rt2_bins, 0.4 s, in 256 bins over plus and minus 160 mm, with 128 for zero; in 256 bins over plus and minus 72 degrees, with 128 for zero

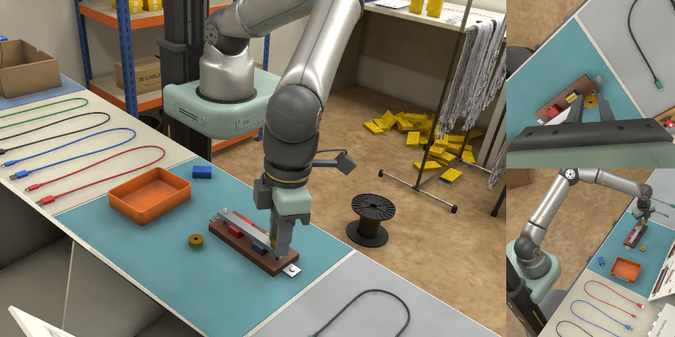R 540 -339 855, 0 -1 -100, 85 -53 0, 26. Base. Camera 896 -789 1337, -58 62 -52, 71 71 5

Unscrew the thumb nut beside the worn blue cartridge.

0 128 128 128 128 128 210 255 128 128 128
